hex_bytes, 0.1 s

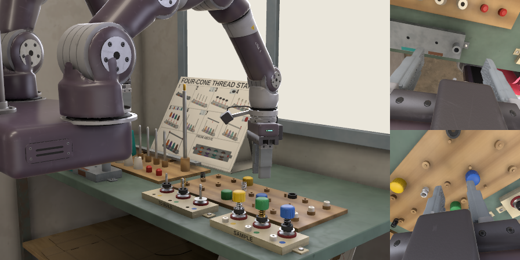R 160 306 1181, -2 100 0, 19 0 -98, 38. L -232 195 1446, 0 100 0, 64 0 -76, 94. Base. Camera 385, 0 17 99, 100 1 0

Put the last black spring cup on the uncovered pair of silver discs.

8F98128237FF7FF8C3999800800800800800800000800800800
